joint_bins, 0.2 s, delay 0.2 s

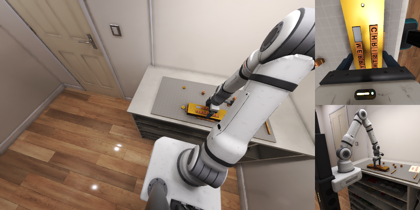R joints 13 28 131 0 21 76, 444 -88 908, 1 0 -100, -100 -1 -1, 90. Torso joints 557. Base. Camera -9 168 1574, 52 14 -84, 26 -97 0

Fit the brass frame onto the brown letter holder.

128 130 128 128 126 129 185 128 128 128 128
